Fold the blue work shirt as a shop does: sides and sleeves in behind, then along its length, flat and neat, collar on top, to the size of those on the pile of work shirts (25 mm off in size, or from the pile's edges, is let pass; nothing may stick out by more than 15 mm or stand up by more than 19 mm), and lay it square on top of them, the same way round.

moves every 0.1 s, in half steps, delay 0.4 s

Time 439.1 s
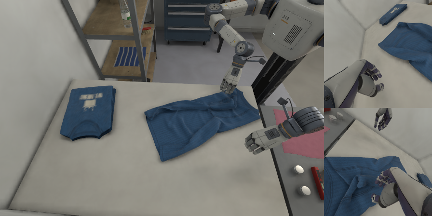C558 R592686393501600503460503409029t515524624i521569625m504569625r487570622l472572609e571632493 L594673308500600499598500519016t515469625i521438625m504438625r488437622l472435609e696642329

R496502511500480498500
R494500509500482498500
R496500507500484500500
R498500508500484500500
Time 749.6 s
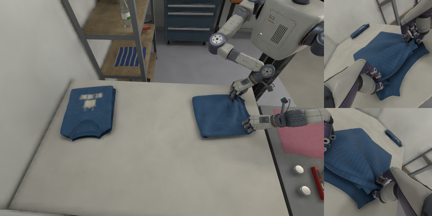C558 R609709396494600499401494486010t515534625i522561626m504558626r487548622l472553609e578658458 L617709348497599514598506480006t516466626i521448626m504441626r487445622l472450610e718635333

Rt504533485i499481493m500490495 L502508498500500498500i496524488r502507497
Rt506543476i498475489m501487493 Lm500508496l500501500
Rt506542476
Rr500499500
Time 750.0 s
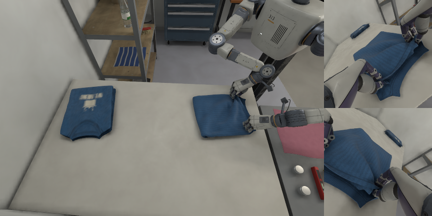C558 R609709396494600499401494486006t515536626i521558626m504554627r487547622l472549609e578658458 L617709348497599514598506480001t517463625i523449626m504445624r487450622l472450609e718635333

Lt504459477i496526487m500508497
Ri497476489r500498500l501499500
Rt506542477
Rt506542476 Lm501509496
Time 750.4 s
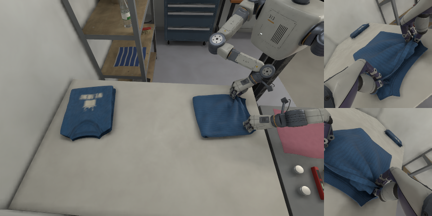C558 R609709397494600499401494486002t515538625i522556626m505556627r487549622l472550609e578658458 L617709348497599514598505479000t516461625i522448626m504446624r489455620l472451609e718635333

Rm500485492 Lt505458477
R500506500
hold
Rt507543476i499475488
Rm505486493
hold
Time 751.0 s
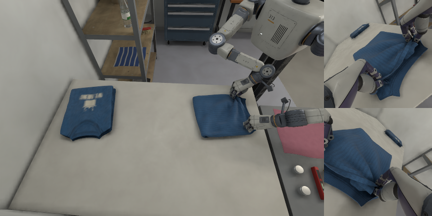C558 R609709396494600499401494486002t514538625i520556626m503556627r487548622l473549609e578658458 L617709348497599514598505479000t516461625i522448626m503446624r489455620l472451609e718635333

hold
Rm499484492
hold
hold
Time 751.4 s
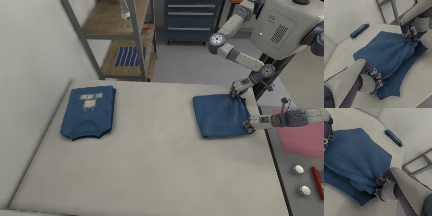C558 R609709397494600499401494486002t514538625i521555626m504556627r487548622l473549609e578658458 L617709348498599514598505479000t516461625i522447626m503446624r489455620l472451609e718635333

hold
R500508500
Rm504485493
hold
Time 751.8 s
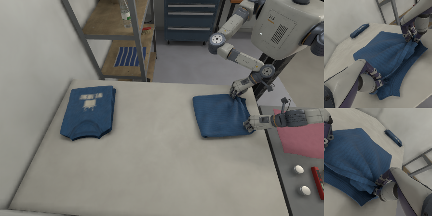C558 R609709397494600499401494486002t514538625i521555626m502556627r487548622l473549609e578658458 L617709348498599514598505479000t516461625i522447626m503446624r489455620l472451609e718635333

hold
hold
R500504498m501484492 L498504498
R498498498 L498500498
R498494498 L498496498
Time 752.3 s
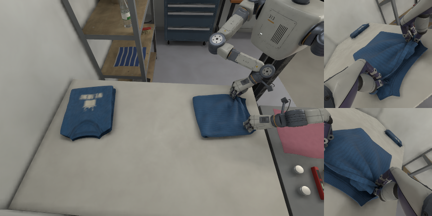C558 R609709397494600499401494486002t514538625i521555626m504556627r487548622l473549609e578658458 L617709348498599514598505479000t516461625i522447626m503446624r489455620l472451609e718634333

R496488499 L496490497
R496484499e492484500 L496484497i496527486
R496482499e493476496 L496480499
R496482499e493478496 L496482499t504459476
R498482500e495482497 L496484499
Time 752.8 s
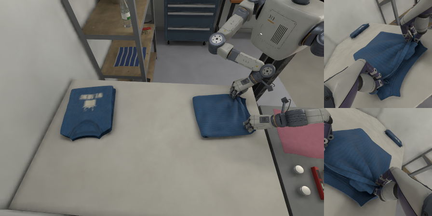C558 R609708396495600499401495486002t514539625i521555626m504556627r487548622l473549609e578658458 L617708348498599514598505479000t516460625i522447626m503446624r489456620l472451609e718634333

R498486500e494486499 L496486499
R498490500e496490499 L498490500
L500496500
hold
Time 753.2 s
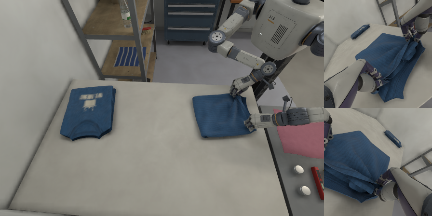C558 R608703396495600499401495486002t514539625i521555626m504556627r487548622l473549609e576653458 L616703347498599514598505480000t517460625i522447627m503446624r489456620l472451609e718633333

hold
hold
L500504502
L502508502500500502500
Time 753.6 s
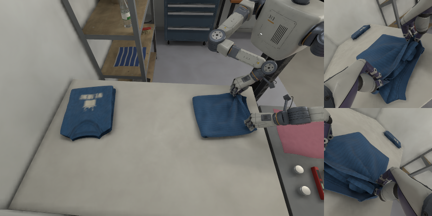C558 R607702396495600499401495486002t514539625i521555626m504556627r487548622l473549609e576652457 L616702347498599514598505480000t517460625i522447627m503446624r489456620l472451609e718633333

L504512503499500504500
L504514501499500506500
L504514501499500506500
L505514503497500505500
L504512503
L502510502500500502500
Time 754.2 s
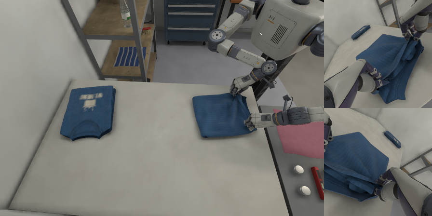C558 R607702396495600499401495486002t514539625i521555626m504556627r487548622l473549609e576652457 L616703348496599514598506480000t517460625i522447627m503446624r489456620l472451609e719633333

hold
hold
hold
L502502500500500502500t503463480i496524489m501507497r499498500l500498500
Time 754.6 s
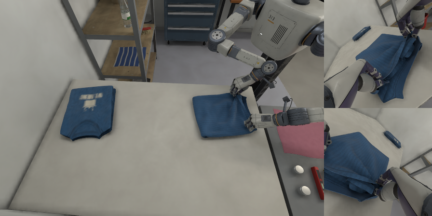C558 R607702396495600499401495486002t514539625i521555626m504556627r487548622l473549609e576652457 L617706348493599512597509479000t517460625i522447627m503446624r489457620l472451609e720633334

L504502499499500504500t501482491i498510495m501498499r498489502l499493501
L508502500499500504500t499506499i499491500m501489501r499483502l499483501
L510502500497500504500t498514500i499485500m500487501r499482502l500482500
L510504500497500505500t498517500i499483499m500488501r501489500
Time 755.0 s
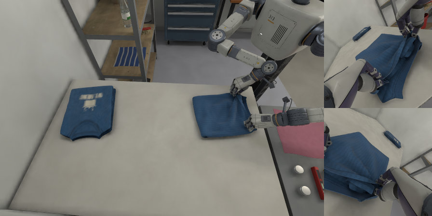C558 R607702396495600499401495486002t514539625i521555626m504556627r487548622l473549609e576652457 L617707348492599512597510479000t517460625i522447627m503446624r489457620l472451609e720634334

L508504500499500506500t499511500i500491498m500495500r500491500l501494499
L506502499499500504500t500503500i500499499m500499500
L506502499499500504500
hold
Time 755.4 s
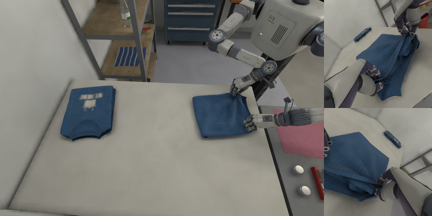C558 R607702396495600499401495486002t514539625i521555626m504556627r487548622l473549609e576652457 L618707348489599511597513479018t515468624i521436626m504435625r487438622l471433610e722633334

hold
hold
hold
L500506500
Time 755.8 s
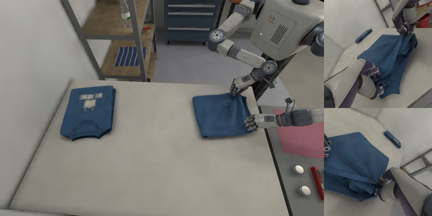C558 R607702396495600499401495486002t514539625i521555626m504556627r487548622l473549609e576652457 L620708348486598510596516479028t515475624i521432625m504432625r487432621l472430609e724632335

L500510500
L500510500
L500510500
L500510500
L500510500
Lm500501500
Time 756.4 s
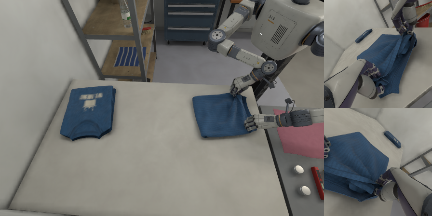C558 R607702396495600499401495486002t514539625i521555626m504556627r487548622l473549609e576652457 L620709348486598510596516479027t515474624i521432625m504432625r487432621l472430609e724632335

hold
hold
hold
hold
Lt500501501r500499501
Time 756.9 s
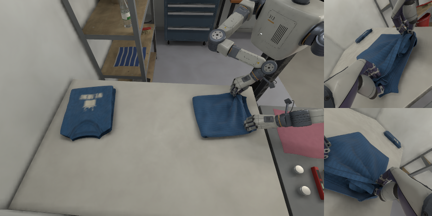C558 R608702396495600499401495486002t514539625i521555626m504556627r487548622l473549609e576652457 L620709348485598510596516479026t515474624i521432625m504432625r487432621l472430609e724632335

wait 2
Lt500495500i500504500m500505500r500506500l500505500
hold
L500508500t500495500i500504500m500505500r500506499l501506500
L502508500t500496500i500505500m500505500r500506499l501506500
Lt500495500i500505500m500505500r500506500l500506500
L502510500t500494500i500505500m500505500r500505500l500505500
Lt500494500i500506500m500505500r500505500l500505500
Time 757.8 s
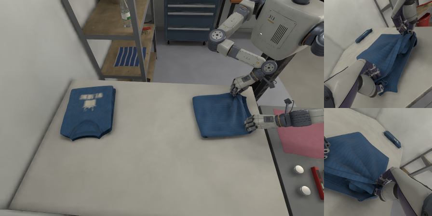C558 R608702396495600499401495486002t514539625i521555626m504556627r487548622l473549609e576652457 L619709348485598510596516479019t515470624i521435625m504436625r487436622l472434609e724632335

Lt500493500i500506500m500501500r500506500l500506500
Lt500492499i500507499r500506500l500506500
Lt499490499i500508499r500506499l500506500
Lt499495499i500509499r500507499l500505500
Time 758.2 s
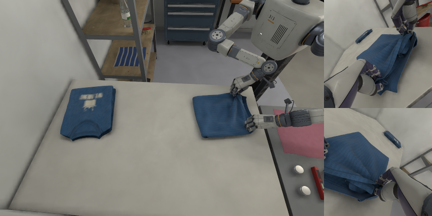C558 R608702396495600499401495486002t514539625i521555626m504556627r487548622l473549609e576652457 L619709348485598510596517479012t515466625i521440626m504439626r487443622l472442609e724632335

Lt500487496i499508497m500503499r501501499l501499500
Lt502471488i498516493m500508497r501501499l501498500
Lt505458478i498522489m501512495r501501499
Lt505457476i498525488m501512495
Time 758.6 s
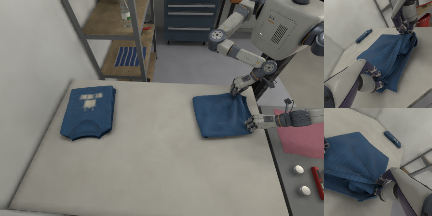C558 R608702396495600499401495486002t514539625i521555626m504556627r487548622l473549609e576652457 L619709348485598510596517479007t516463626i522443627m504439626r487448622l472449610e724632335

hold
hold
hold
hold
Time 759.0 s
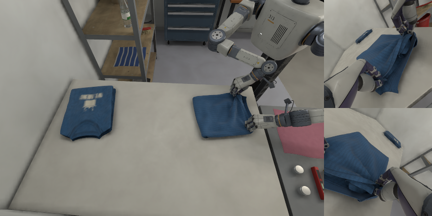C558 R607702396495600499401495486002t514539625i521555626m504556627r487548622l473549609e576652457 L619709348485598510596517479002t515459625i520443627m504441625r487448622l473448610e724633335

L502512498
hold
hold
hold
L502510498
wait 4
L500502498
L501502496501500496500
L499500496499500494500
L498494498499498494500
L496488497499498494500
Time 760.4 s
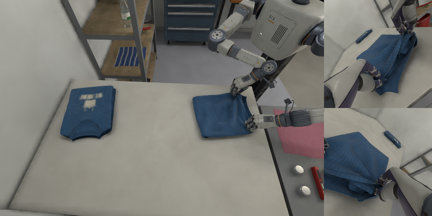C558 R608702396495600499401495486002t514539625i521555626m504556627r487548622l473549609e576652457 L619709348485598510596517479001t515458625i521443627m504441625r487448622l473448610e724633335

L495484495
L495482497499500496500
L495484497499500496500
L496488499499500496500
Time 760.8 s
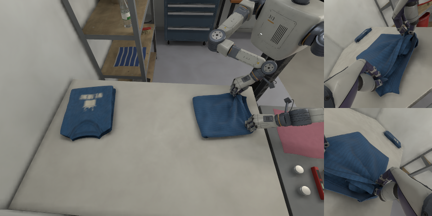C558 R607702396495600499401495486002t514539625i521555626m504556627r487548622l473549609e576652457 L619708348488599510597514480001t515458625i521443627m504441625r487448622l473448610e723633335

L498492500
L498496500500500498500
hold
hold
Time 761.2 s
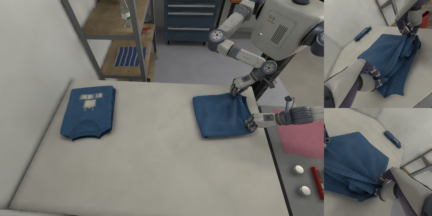C558 R607702396495600499401495486002t514539625i521555626m504556627r487548622l473549609e576652457 L618704347491599509597510480001t515458625i521443627m504441625r487448622l473448610e723632335

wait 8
L500502502
L500504502500500502500
L502506502
L504508503500500502500
L502508502502500502500
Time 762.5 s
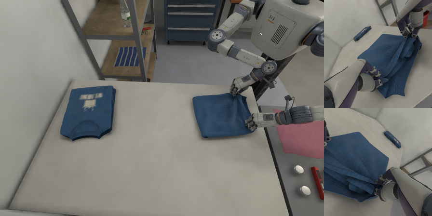C558 R607702396495600499401495486002t514539625i521555626m504556627r487548622l473549609e576652457 L618704347493599509597509480001t515458625i521443627m504441625r488449622l473448610e722632334

L502508502502500502500
L502508502500500502500
L502506502500500502500
hold
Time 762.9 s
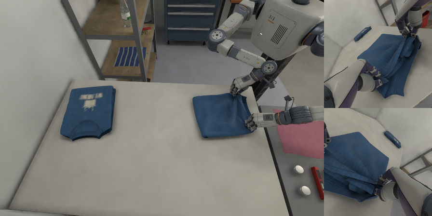C558 R607702396495600499401495486002t514539625i521555626m504556627r487548622l473549609e576652457 L618705347491599509597511479001t515458625i521443627m504441625r488449622l473448610e723632335

hold
hold
Lt505463479i499523489m500509496r500499500l499499500
L500502500t502483491i500509495m500500498r499490501l499493500
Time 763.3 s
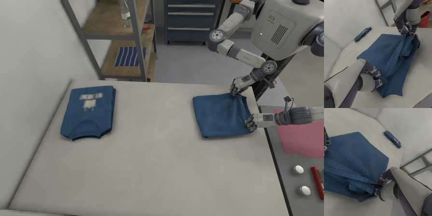C558 R607702396495600499401495486002t514539625i521555626m504556627r487548622l473549609e576652457 L618706348490599509597512480001t515458625i521443627m504441625r488449622l473448610e723632335

Lt500512499i500488499m500488500r500482501l498481501
L500504500498500502500t499524500i500484499m500485500r500480500l500480500
L502504500t499527500i500483499m500486500r501487499
L502504500500500502500t500516500i500491499m500493500r500492499l501492499
Lt500504500i500498500m500498500
L502502500
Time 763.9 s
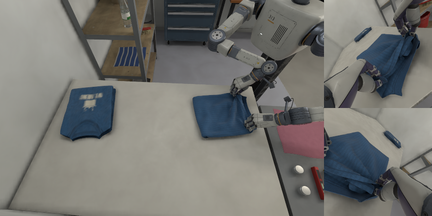C558 R607702396495600499401495486002t514539625i521555626m504556627r487548622l473549609e576652457 L618707348489599509597512480005t516459623i521440626m504437624r487439623l471439610e723633335

L502502500
L500502500498500502500
hold
hold
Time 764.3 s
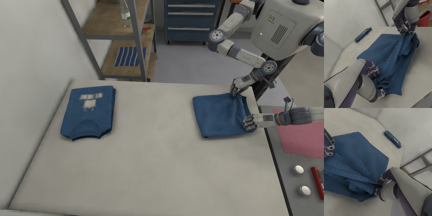C558 R607702396495600499401495486002t514539625i521555626m504556627r487548622l473549609e576652457 L619707348488599508597513479044t515483624i521424625m504424625r487425622l472424609e723633335

hold
L500504500
L500508500
L500512500
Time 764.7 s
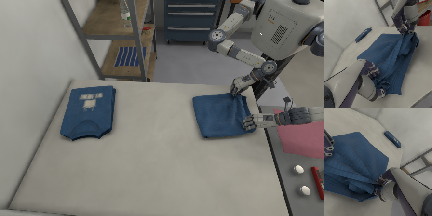C558 R607702396495600499401495486002t514539625i521555626m504556627r487548622l473549609e576652457 L619708348487599507597514479042t515482624i521425625m504424625r487424622l472423609e723632335

L500512500
L500510500
L500512500m500501501
hold
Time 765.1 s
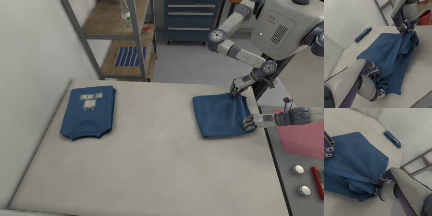C558 R607702396495600499401495486002t514539625i521555626m504556627r487548622l473549609e576652457 L619709348487599507597514479042t515482624i521425625m504424625r487424621l472423609e723633335

hold
hold
L500510500
hold
R498500498 Lt500500501
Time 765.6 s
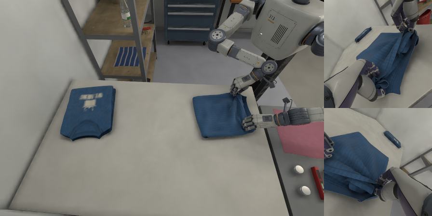C558 R608702397495600499401494486002t514539625i521555626m504556627r487548622l473549609e576652457 L619709348487599507597514479042t515481624i521425625m504425626r487424621l472423609e723633335

Lm501501500
hold
Lr501499500
hold
L500512500502500500500
Lm500501499
Lr499500501
Lt500494500i500505500m499505500r499504500l501504500
L498510500r499505500
L496510501i500505500r500506500l500504500
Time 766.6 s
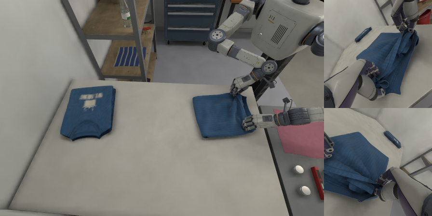C558 R608702396495600499401495486002t514539625i521555626m504556627r487548622l473549609e576652457 L619709348487599507597514479041t515481625i521425625m505425626r488424621l472423609e723633335

L496510501502500500500t501493498i500503499r500507500l500506500
L496510501t502479494i500510497m500506498r500506500l500506500
L496510501t503469489i500516496m501509497
L496510501502500498500t502479492i500511497m501507498
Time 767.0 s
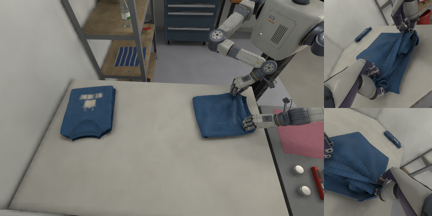C558 R607702396495600499401495486002t514539625i521555626m504556627r487548622l473549609e576652457 L618709348487599507597514479033t515477625i521429625m504428625r487428622l473426609e723633335

Lt500493498i500506499m500504500r500503500l500503500
Lt499501501i499503500m500502501r500503500
Lt499503502i500502500m500501501r500504500l500503500
Lt498504502i500501501l500503500
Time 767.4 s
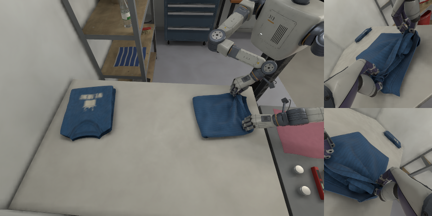C558 R607702396495600499401495486002t514539625i521555626m504556627r487548622l473549609e576652457 L617710348487599508597515479006t517457619i521438623m504435623r487434622l473433609e722634334

Lt499504502i500500501m500500501r500503500
L502510498t499504502i500499501r500503500
Lm500500501r500503500l500502500
L500510498500500500500t500496499i500502500m500502501r500503500
L500510500t500489496i500506498m500504499
L500512500502500502500t500490497i500505499m500503500r500503499l500501500
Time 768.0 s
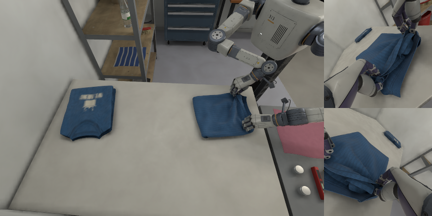C558 R607702396495600499401495486002t514539625i521555626m504556627r487548622l473549609e576652457 L617710348487599508597515479011t516464623i521439624m504436624r487438622l472437609e721634334

L498510500t500494498i500503499l500501500
L498510498502500502500t500496499
L498510500502500502500t499497499i500501500l500501500
Lt499499500m500500501
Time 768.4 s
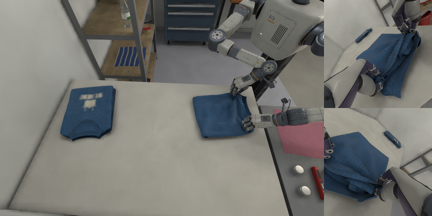C558 R607702396495600499401495486002t514539625i521555626m504556627r487548622l473549609e576652457 L616710348485599508596516479007t516462622i521441624m504438624r487440622l472439609e721634334

L500512498t499500500i500500501r500501500
Lt499501501i500499501m500499501r500502500
Ll500501500
hold
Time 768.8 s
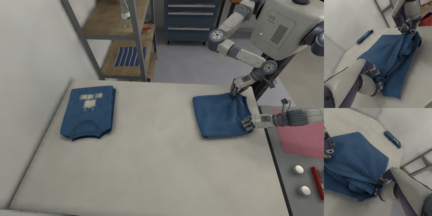C558 R608702396495600499401495486002t514539625i521555626m504556627r487548622l473549609e576652457 L616710349482598509596519479007t517463623i521441624m504440624r487442621l472440609e722634334

Lt499501500m500500501r500502500l500501500
L500512500500500500500t499499500
L500512500502500502500t500488496i500505498m500503499
L500510498503500505500t502475489i499512495m500506498
L500510498504500509500t504465481i499518492m500509496l501501500
L500510498504500509500t503467482
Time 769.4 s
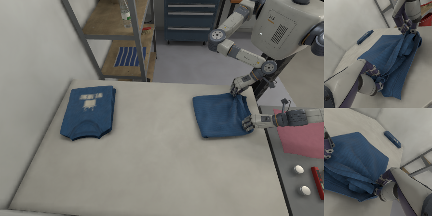C558 R608702396495600499401494486002t514539625i521555626m504556627r487548622l473549609e576652457 L616710348482598509596519479009t517464624i521441625m504440624r487443622l472442609e722634334

L500510498504498509500i499518492m501509497
L498510498502498509500t503468482r501502500l500501500
L498510498501500506500i498519492m501510497
Lt503467482m500510496r500502500l500501500
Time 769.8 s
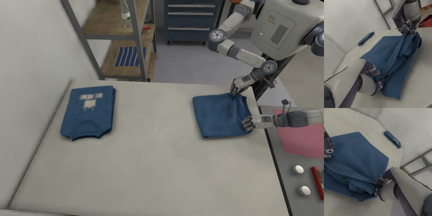C558 R607702396495600499401495486002t514539625i521555626m504556627r487548622l473549609e576652457 L615710349477597510595524479003t517460623i521442624m504441624r487444622l472442609e722634335

Li496520492r500502500l500501500
Lm500510496l500501500
Lt503467481r500502500l500501500
L500512498i503522491
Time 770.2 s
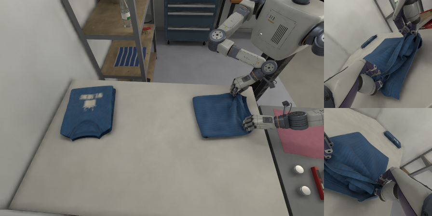C558 R608702396495600499401495486002t514539625i521555626m504556627r487548622l473549609e576652457 L615710348471595511593531480002t518460622i523442624m505442624r488445622l473443609e723634335

Ll500501500
hold
hold
L498502498m501511496r500502499
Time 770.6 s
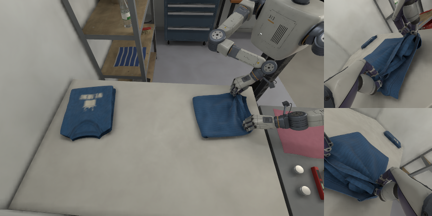C558 R607702396495600499401494486002t514539625i521555626m504556627r487548622l473549609e576652457 L615710349470595511593531480002t516458622i516441625m504442624r487445622l473444609e723634335

L498502498501498494500
L498500498502500492500
L500492498500500492500t504467481
L500484498500500492500
